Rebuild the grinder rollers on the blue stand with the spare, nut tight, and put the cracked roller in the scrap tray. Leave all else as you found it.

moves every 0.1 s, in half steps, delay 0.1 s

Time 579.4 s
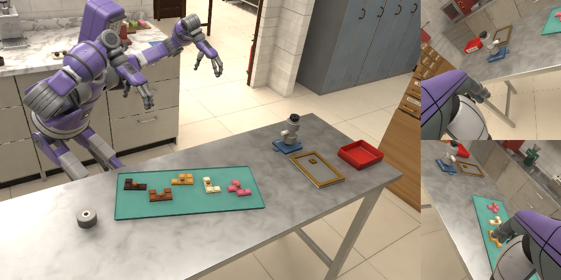C536 R445652517500600500588500453096t515488623i521606624m504606625r487607622e383633471 L508659606500600500412500547096t515512623i521394624m504394625r487393622e462657671

hold
R500496500e506502500 L500496500
R498484501e516502499 L498482501e508498491
R498468501e523496501 L498468501e514492485
R498456501e523486505 L500458500e513482483
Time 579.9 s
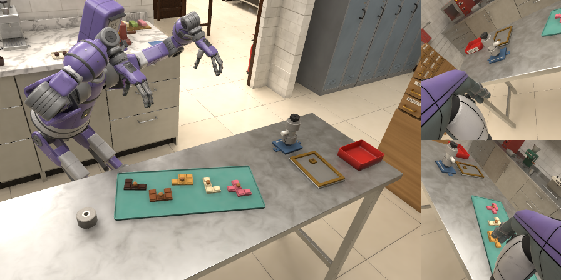C536 R445649517500600500588500453096t515488623i521606624m504606625r487607622e385634471 L508656606500600500412500547096t515512623i521394624m504394625r487393622e463657670

R500452500e521480508 L500450500499500498500e515478480
R500452500e517476507 L498450501e511474482
R500458500499500498500e510474505 L500460500e506472487
R500458500e508472506 L500458500e506470487
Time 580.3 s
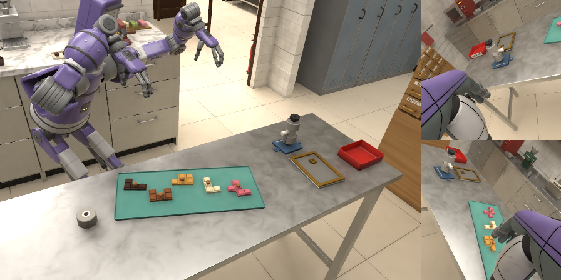C536 R445638517501600500588499453096t515488623i521606624m504606625r487607622e390628473 L508645606501600499412501547096t515512623i521394624m504394625r487393622e466650666

R500460500e504468505 L500460500e506470487
R500460500e502464506 L500460500e506470487
R500460500e499462504 L502460499e506468487
R502460499e497460505 L502460499e506468485
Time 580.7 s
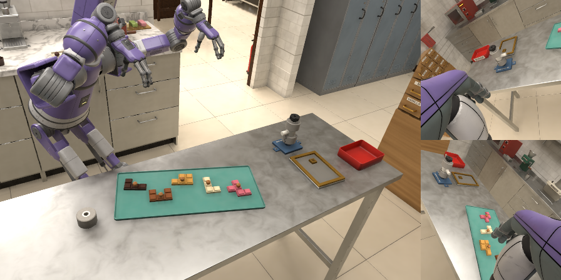C536 R445629517501600500588499453096t515488623i521606624m504606625r487607622e390621474 L508636606501600499412501547096t515512623i521394624m504394625r487393622e467644663

R502462499e497462503 L501462497e507472483
R502474499501500502500e496468499 L502474499501500502500e503478491
R502490499 L502490499e502492493
R502498499e500496500 Le506504492
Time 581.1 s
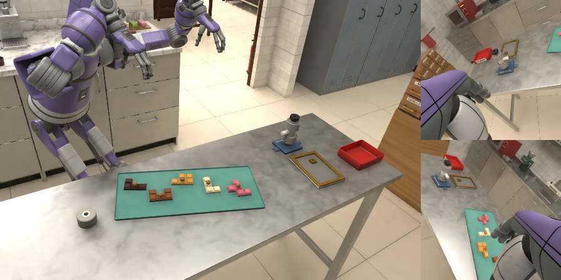C536 R445623517500600500588500453096t515488623i521606624m504606625r487607622e389614474 L508630606500600499412500547096t515512623i521394624m504394625r487393622e468639661

hold
hold
hold
hold
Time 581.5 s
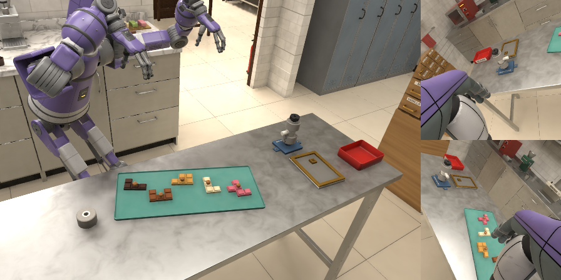C536 R445623517500600500588500453096t515488623i521606624m504606625r487607622e390614474 L508630606500600500412500547096t515512623i521394624m504394625r487393622e469640660

B501501499
B502503498
B505506496
B507510493
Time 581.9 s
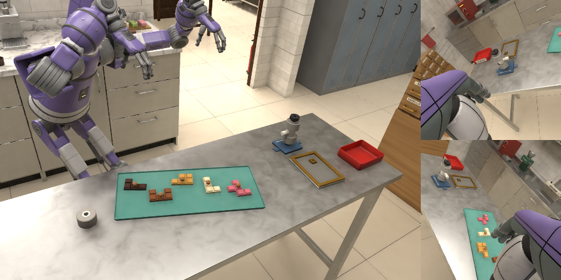C536 R446623517500600500588500453096t515488623i521606624m504606625r487607622e390614475 L509630606500600500412500548096t515512623i521394624m504394625r487393622e471640660

B509513490
B511516488
B514518487
B516520485
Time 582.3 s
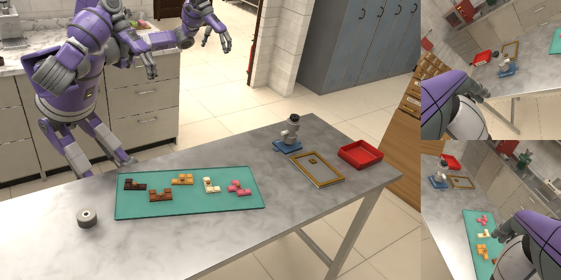C536 R450623518500600500587500450096t515488623i521606624m504606625r487607622e392614476 L516630604500600500414500550096t515512623i521394624m504394625r487393622e477640660

B518523483
B519526481
B520528480
B522530478
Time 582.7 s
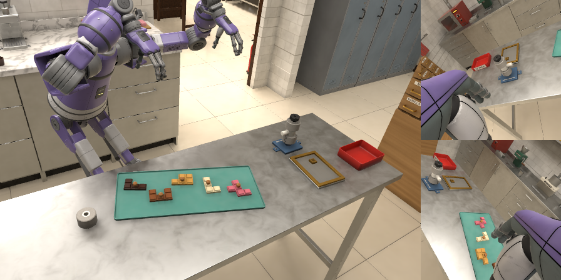C536 R458623518500600500584500445096t515488623i521606624m504606625r487607622e398614480 L529630601500600500416500555096t515512623i521394624m504394625r487393622e492640659

B524532476
B526533475
B527534475
B528536474
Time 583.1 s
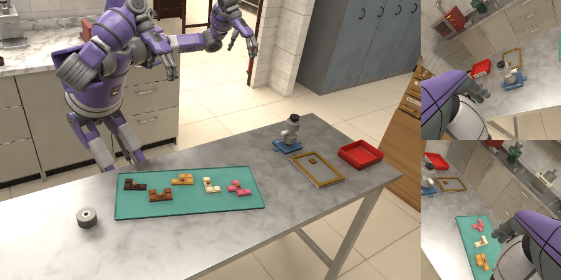C536 R469623519500600500580500439096t515488623i521606624m504606625r487607622e406614485 L545630596500600500421500561096t515512623i521394624m504394625r487393622e512640656

B528536473
B529538472
B529539471
B529538471
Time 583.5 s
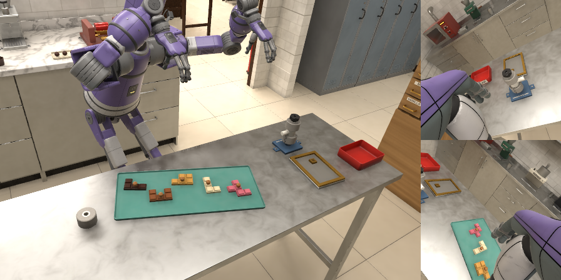C536 R482623518500600500574500433096t515488623i521606624m504606625r487607622e416614489 L564630589500600500426500567096t515512623i521394624m504394625r487393622e536640651

B529538471
B529538472
B529537473
B529538472
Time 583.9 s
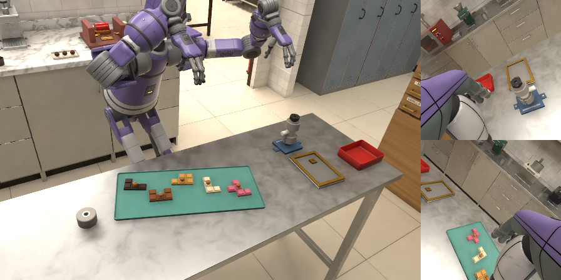C536 R494623516500600500568500427096t515488623i521606624m504606625r487607622e426614493 L583630579500600500432500573096t515512623i521394624m504394625r487393622e560640644

B528536473
B527535474
B526534474
B525533475
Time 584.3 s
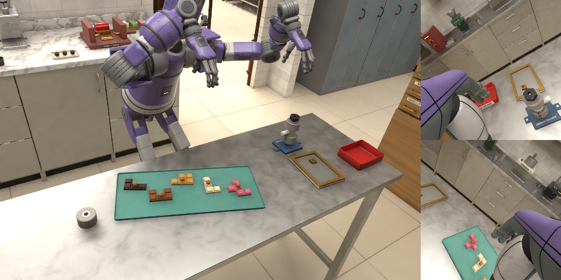C536 R506623513500600500562500421096t515488623i521606624m504606625r487607622e437614496 L599630569500600500438500579096t515512623i521394624m504394625r487393622e583640636

B524532477
B522529479
B520527480
B519524482
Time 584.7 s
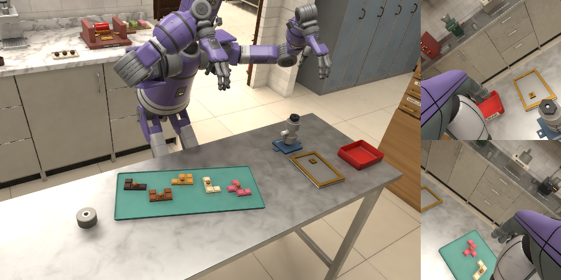C536 R516623510500600500556500417096t515488623i521606624m504606625r487607622e446614498 L613630559500600500444500583096t515512623i521394624m504394625r487393622e601640627

B517522484
B515520485
B512517487
B510515489
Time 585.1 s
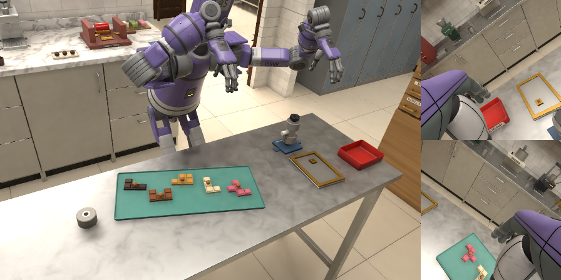C536 R523623507500600500552500415096t515488623i521606624m504606625r487607622e452614499 L622630552500600500448500586096t515512623i521394624m504394625r487393622e614640619

B509512492
B507509494
B504505496
hold
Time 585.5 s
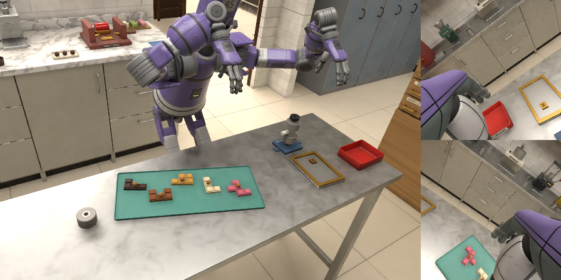C536 R527623506500600500550500413096t515488623i521606624m504606625r487607622e456614499 L627630548500600500450500587096t515512623i521394624m504394625r487393622e622640615

hold
hold
hold
hold
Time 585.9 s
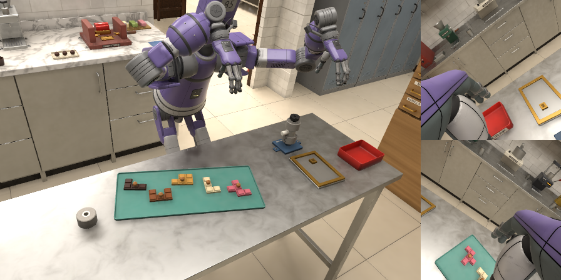C536 R526623506500600500550500413096t515488623i521606624m504606625r487607622e456614499 L626630548500600500450500587096t515512623i521394624m504394625r487393622e622640615

hold
Li501500500r500505501
Lm501500500r500528499
Li502500500m502500500r501560478
Lr502559452
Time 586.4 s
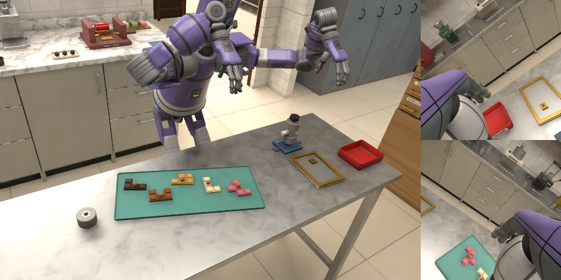C536 R526623506500600500550500413096t515488623i521606624m504606625r487607622e456614499 L626630548500600500450500587096t515512623i522395624m504394625r487402623e622640615

Lr504536447
Lr502508469
Lr500501490
Lr500500496
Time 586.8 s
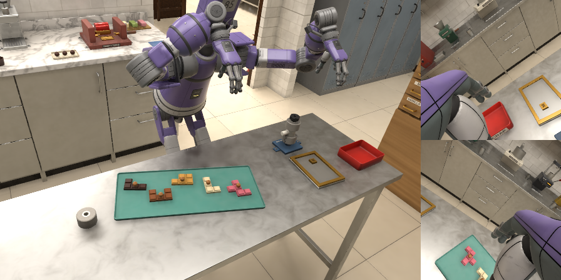C536 R526623506500600500550500413096t515488623i521606624m504606625r487607622e456614499 L626630548500600500450500587096t515512623i523394624m506394625r490460570e622640615

hold
Ri501500500r500495501
Rm501500500r500472499
Ri502500500m502500500r501440477
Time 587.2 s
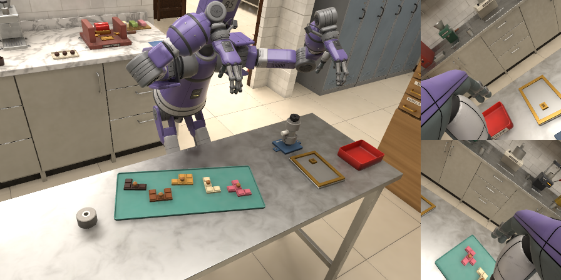C536 R526623506500600500550500413096t515488623i521606624m504606625r487606622e456614499 L626630548500600500450500587096t515512623i523394624m506394625r490460567e622640615

Rr502441452
Rr505465451
Rr502491467
Rr500499487
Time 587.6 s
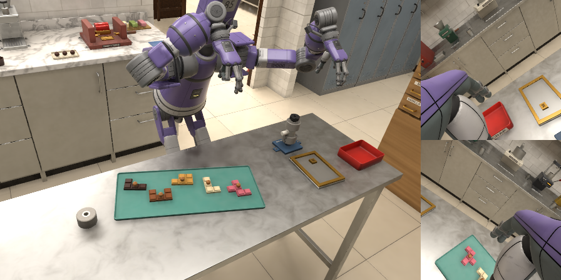C536 R526623506500600500550500413096t515488623i523606624m506606625r490541580e456614499 L626630548500600500450500587096t515512623i523394624m506394625r490460566e622640615

Rr500500494
R494502496t500504501i501493501m500496500 L495502497500504500500t500496501i501507501m500504500
R481508487499502498500t500510501i501487501m500490500e467500502 L487510492500516500500t500490501i501513501m500510500e501500510
R464514474501506496500t500511501i500486501m500488500e435498509 L477516487500526500500t500489501i500514501m500512500e500498519
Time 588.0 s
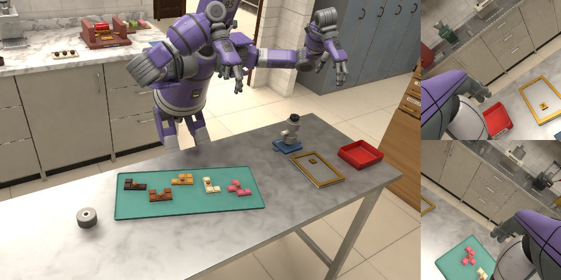C536 R526623506500600500550500413096t515488623i523604625m506606625r490540566e456614499 L626630548500600500451500587096t515512623i523396625m506394625r490460566e622640615

R442522458502510493500t500512500i500495500m500488500e404506515 L470518487500532500500t500488500i500512500m500512500e499498521
R426528448501512491500t500505500i500496500m500495500e389516522 L470520485500536500500t500488500i500512500m500512500e501500515
R415532441501512491500t500505500m500495500e392536523 L469520483500536500500t500487500i500510500m500512500
R415534440501512491500t500508501i500495500m500496500r500500499e406552522 L469520483500534500500t500493500i500504500m500510500
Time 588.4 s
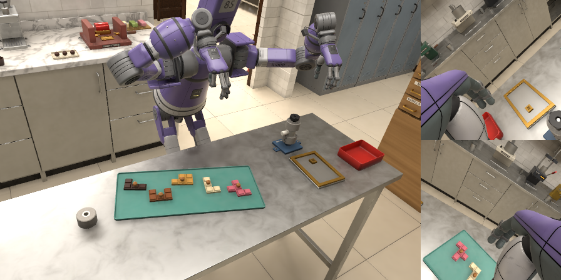C536 R512629496506600501543498410075t515502624i524591626m506592625r490540566e431619503 L620635544500600500476500597066t515495624i524416626m506412625r490460566e622640618

R414534438501514491500t500502500i500499500m500499500r499500500e411552529 L471520482500536500500t500495500i500503500m500505500
R414534438501514491500m501499500r500500501e415550536 L469522483501536502500i500502500m500501500
R415534440501514491500r500500501e423546542 L469520483499534503500t500486499i499508499m500505499r500500498
R413534440501512491500 L469522483500534500500t500498500i500501500m500501500r500500499
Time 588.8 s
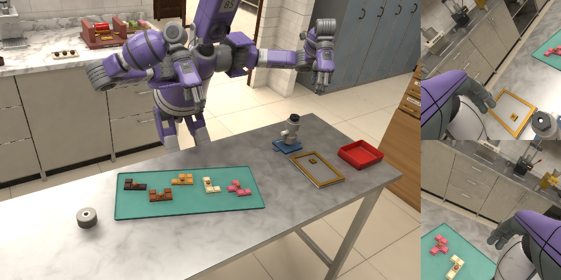C536 R496635484512599501535497406069t515506625i524589626m506590625r490540566e417627509 L614638541500600500499500600055t515489624i524419626m506418625r490460566e622642617

R412534438501512491500 L466526480500536500500i500498500
R414534438501514491500 L464528480500536500500r500500501
R414534438501514491500 L467528482500536500500i500498500
R415534440501514491500 L470526485500534500500
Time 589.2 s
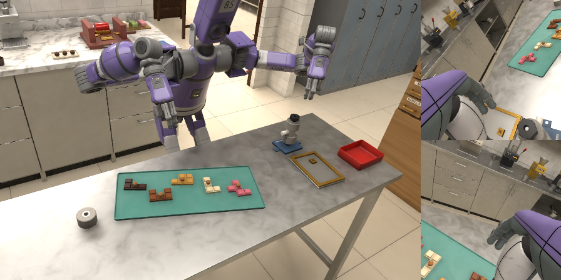C536 R477643471519598501526496403070t515504624i524589626m507589625r490540567e402636519 L606644537500600500526500597051t515486624i524420625m506420625r490460565e622646613

R415534441501514491500 L474526485500534500500
R412534438501514491500 L479528488500536500500
R415534440501514491500 L484526490500534500500
R414536438501514491500 L489526493501534502500
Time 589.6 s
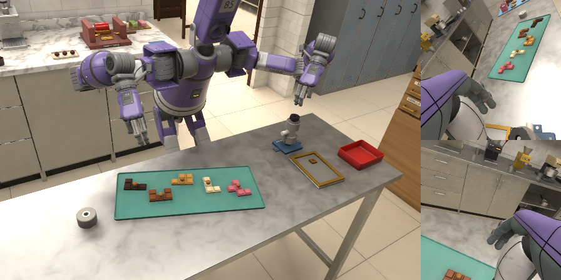C536 R456651456527596500514496401070t515504624i524589626m507589625r490540567e394640530 L600651534500600500554500584052t515486624i523420625m506420625r490460566e621650607

R412534438501514491500 L492524496501534502500
R412534438501514489500 L495518497500528500500
R417534441499514492500 L497508499
R415534441499514492500
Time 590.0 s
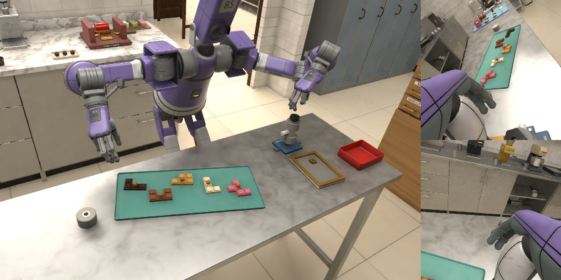C536 R440657444533594499505497400070t515504624i524589626m507589625r490540567e393641532 L598655533500600500570500571052t515486624i523420625m506420625r490460566e620652604

R415534441501514491500
R417540441501514491500
R422552441501514491500
R433564450501514491500
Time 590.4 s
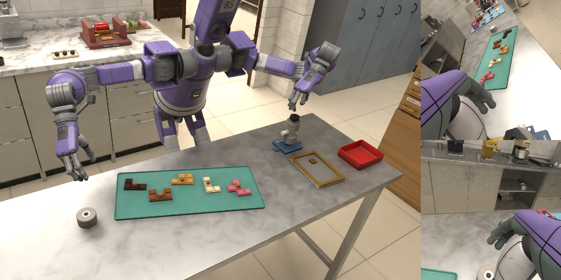C536 R419667429540591496493498400070t515504624i524589626m507589625r490540567e396641527 L598655533500600500571500571052t515486624i523420625m506420625r490460566e620653604

R453572467499514492500
R470572480499514492500
R486554490500510494500
R495534497
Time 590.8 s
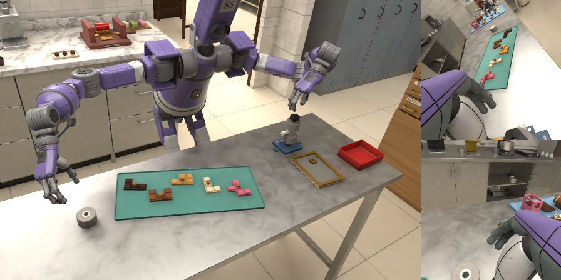C536 R410682423546589492483500401070t515504624i524589626m507589625r490540567e398643524 L598655533500600500571500571052t515486624i523420625m506420625r490460566e620653604

R500516500500502500500
hold
hold
hold
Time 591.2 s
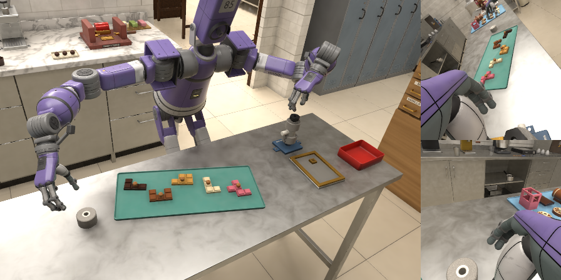C536 R409685422546588492482500402070t515504624i524589626m507589625r490540567e398644525 L598655533500600500571500571052t515486624i523420625m506420625r490460566e620653604

L503512503500508500500
L505526509500514500500
L508540512500520500500
L509550514500526500500t500497500i500503500m500503500
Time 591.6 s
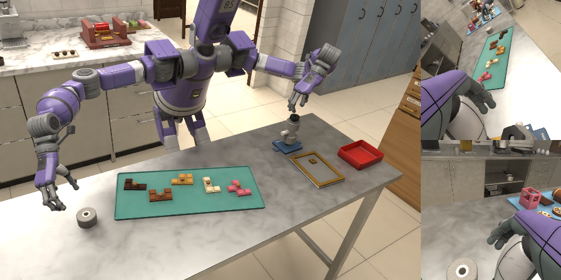C536 R409685422546588492482500402070t515504624i524589626m507589625r490540567e398644525 L599658534500600500574500567052t515486624i523420625m506420625r490460566e620654605

L508550510502526499500t500495500i500505500m500505500
L504542505502522499500t500495500
L500532500500512500500t500495500i500505500m501505500
L500522500t500496500i500505500m501505500
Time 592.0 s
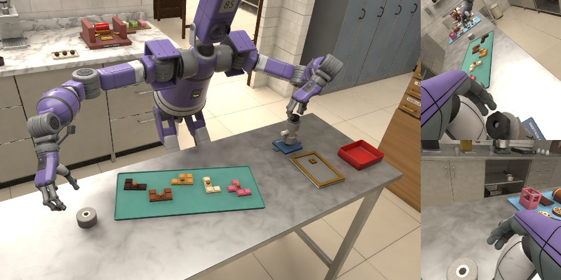C536 R409685422546588492482500402070t515504624i524589626m507589625r490540567e398644525 L600668536500600500585500552044t515483624i523424625m506424625r490460566e619659606

Lt500496500i500505500m500505500
L500502500t500496500i500505500m500505500
Lt500496500i501500500m499500500
Lt500496500i500499500m500499500
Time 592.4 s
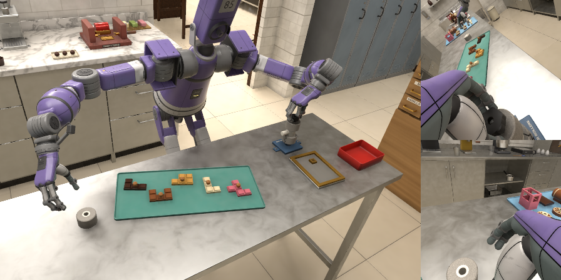C536 R409685422546588492482500402070t515504624i524589626m507589625r490540567e398644525 L600671536500600500586500551035t515478624i524428626m506428626r490460566e619660607

Lt500496500
Lt501486496i499510498m500509497r500500499
Lt503471489i498519495m499518494r500500497
Lt505460481i497525492m499523490
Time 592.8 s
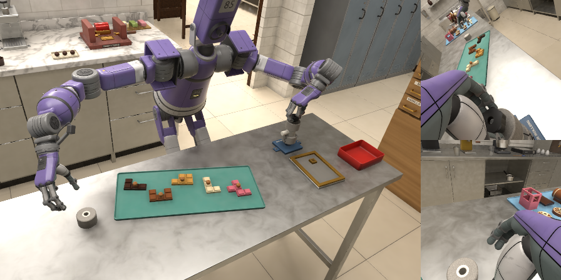C536 R409685422546588492482500402070t515504624i524589626m507589625r490540567e398644525 L600671536500600500586500551029t515474624i524429625m506430625r490460564e619660607

Lm499521491r500500497
Lt505460481i497524492m500521491r500500497
L500498500500496500500
L500498500500474500500r500500497
L500500500500448500500
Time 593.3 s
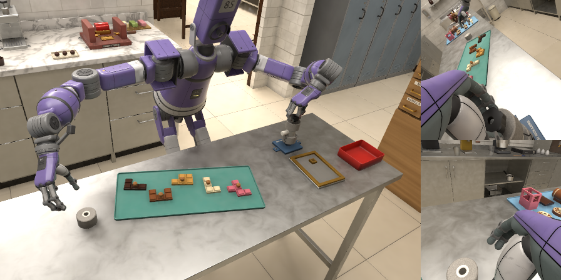C536 R409685422546588492482500402070t515504624i524589626m507589625r490540567e398644525 L600671536500600500584500554028t514473624i524430625m507430625r490460561e619660607

L500500500500436500500t508460481r500499497
L502498499500434500500
L504498499499434498500t514460481i496521493m498522491r500499498
L505500496499434498500
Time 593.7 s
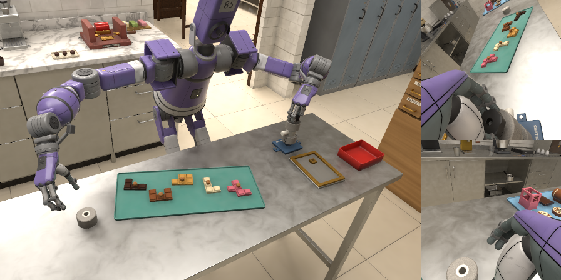C536 R409685422546588492482500402070t515504624i524589626m507589625r490540567e398644525 L600671536500600501551499586026t507473623i526433625m507430625r490459558e620659617

L505500496498432501500t517459481i495520493m498523491r500499499
L504498499498438501500e502482518
L502500499500460500500t511458480i495522492m500520492r500499499
hold
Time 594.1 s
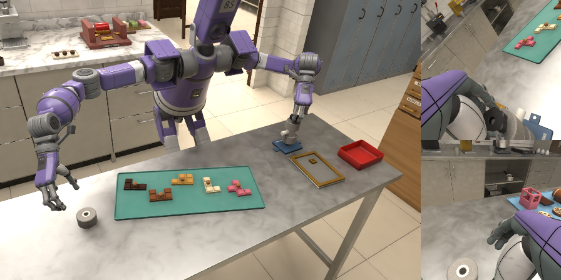C536 R410685422546588492482500402070t515504624i524589626m507589625r490540567e398644525 L601671536500600500508500600027t518474624i525430625m505434625r490458557e621657623

L497500499t504458480m500516493r500499499
hold
L496500499500494500500
L497500499500458500500
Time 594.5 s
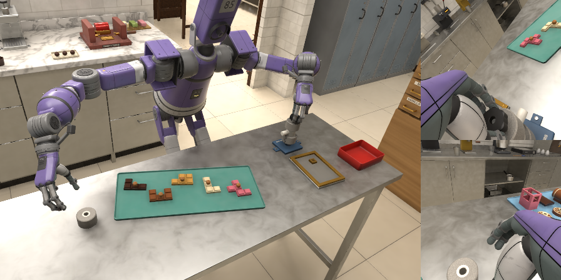C536 R410685422546588492482500402070t515504624i524589626m507589625r490540567e398644525 L601671536500600500505500600027t518474624i525430625m505434625r490457556e621656623

L497500499500422500500
L497500499499404498500
L497500497500400500500e498492429
L499500496500396500500t503458480e497464421
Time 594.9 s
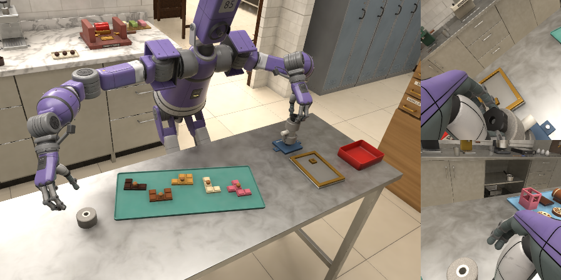C536 R409684422546588491482500402070t515504624i524589626m507589625r490540567e398644525 L600671536499600500441499581027t518474624i525431625m504434625r490457556e621656615

L498500494500400500500e500436429
L498500494502410499500e495402439
L501500496502424499500e489386455
Re498500501 L503500497501426497500e481388460
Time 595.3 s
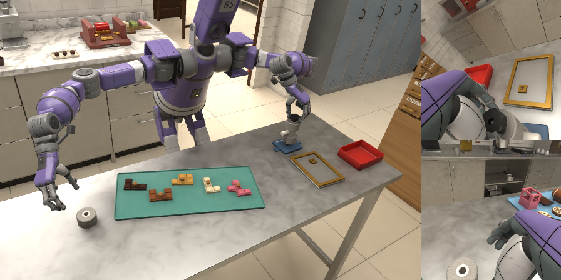C536 R409684422546588491482500402070t515504624i524589626m507589625r490540567e398643525 L600671536499600500404499528027t513474624i525431625m504433625r490457556e620637603

L503500497502416499500e469396449
L506500498502404499500t506469488i497516495m501512495e455400441
L506500498502398499500t502491498i499505499m500504499e452416442
L506498498501406497500t500501500i500499500m500499500e457440451
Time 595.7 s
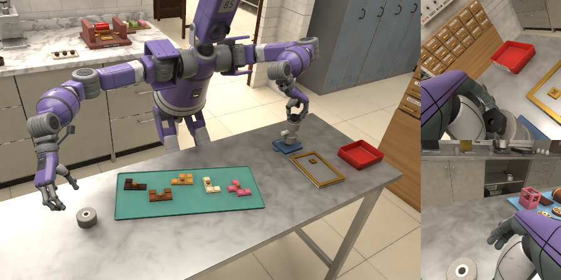C536 R409685422546588492482500402070t515504624i524589626m507589625r490540567e398644525 L600671536499600500408499461028t513475624i525432625m505433625r490457556e612617591

L506498498499444498500i500498500e472464473
L504500501500482500500t501500500i500497500m500498500
Lt502500500i500496500m500498500
Lt502505499i500494500m500493500r500501502
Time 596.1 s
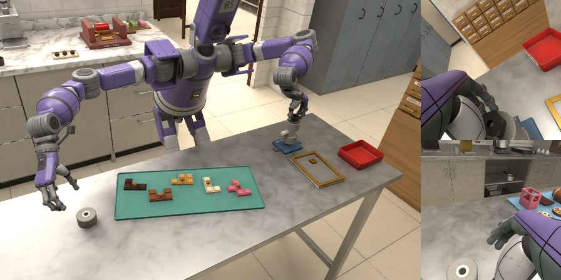C536 R409685422546588492482500402070t515504624i524589626m507589625r490540567e398644525 L600670536500600499420499440035t512480624i525429625m504431625r490457556e608612588

L500500500t503505499i500494500m501493500r500501505
Lt503504500i499497500r500501505
Lt502501500m502498500r500501505
L500500500500502500500t501499500r500501505
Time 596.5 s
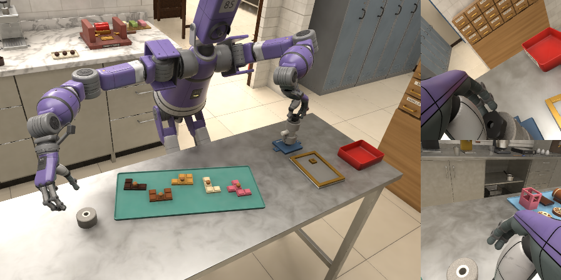C536 R410685422546588492482500402070t515504624i524589626m507589625r490540567e398644525 L600670536500600500420500440045t515484624i524424625m505424625r490458560e608612588

L500500500500528500500t500498500r500501505e497478516
L500500500500570500500e506474542
L498498501500598500500r500501502
L501500502500606500500
